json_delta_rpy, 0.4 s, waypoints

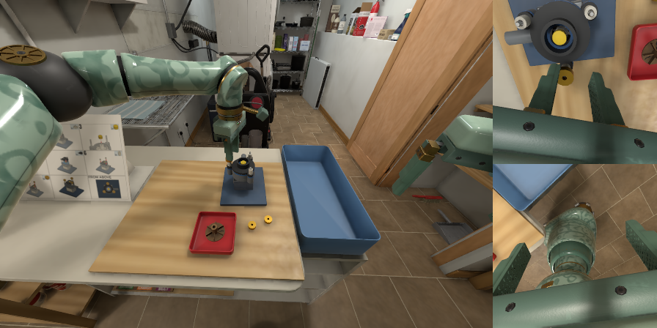R 382 -267 285, 0 0 -100, -32 -95 0, 110. L 576 124 186, 1 1 -100, -98 19 -1, 34. Camera 178 14 493, 75 12 -65, 16 -99 0

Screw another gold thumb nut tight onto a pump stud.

{"right": {"position": {"x": 0.0, "y": -0.4, "z": 0.0}}, "left": {"position": {"x": -67.5, "y": -80.4, "z": 3.7}, "rotation": {"roll": -0.9, "pitch": 0.1, "yaw": 40.7}}}
